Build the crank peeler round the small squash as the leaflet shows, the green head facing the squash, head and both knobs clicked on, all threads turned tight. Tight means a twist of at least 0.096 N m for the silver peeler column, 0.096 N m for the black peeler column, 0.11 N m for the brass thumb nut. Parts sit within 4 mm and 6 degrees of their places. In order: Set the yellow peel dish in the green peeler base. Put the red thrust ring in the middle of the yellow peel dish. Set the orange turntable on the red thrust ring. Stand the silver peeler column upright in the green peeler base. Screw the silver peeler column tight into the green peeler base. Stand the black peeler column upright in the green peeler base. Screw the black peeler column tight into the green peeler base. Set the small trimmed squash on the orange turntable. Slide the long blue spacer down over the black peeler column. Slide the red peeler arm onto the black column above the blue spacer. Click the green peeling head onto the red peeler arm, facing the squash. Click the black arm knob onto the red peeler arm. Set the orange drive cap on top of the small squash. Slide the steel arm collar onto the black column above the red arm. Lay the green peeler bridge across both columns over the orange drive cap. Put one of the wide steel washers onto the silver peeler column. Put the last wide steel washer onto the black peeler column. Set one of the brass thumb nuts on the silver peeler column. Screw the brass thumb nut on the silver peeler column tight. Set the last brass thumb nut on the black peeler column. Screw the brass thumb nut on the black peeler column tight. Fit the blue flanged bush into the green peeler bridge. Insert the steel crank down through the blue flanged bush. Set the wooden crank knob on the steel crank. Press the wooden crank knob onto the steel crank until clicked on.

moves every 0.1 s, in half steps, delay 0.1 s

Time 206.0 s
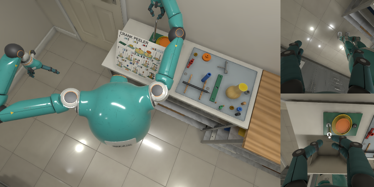C573 R523713455500600500595500468022t500480646i512519646m488519646e546679389 L352716346500600500599500510126t500575645i512426647m488426647e332679278

R512536502500462500500
R510548502500460500500
R506552502500460500500
R502550500500462500500
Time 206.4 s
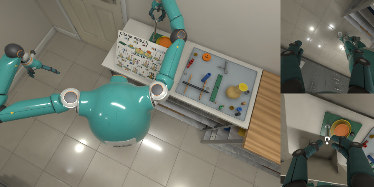C573 R525721455500600500600500496022t500480646i512519646m488519646e550683389 L352716346500600500599500510126t500575645i512426647m488426647e332679278

R500540500500462500500
R500526500500458500500
R498512500500434500500e502500498
R498504500500408500500
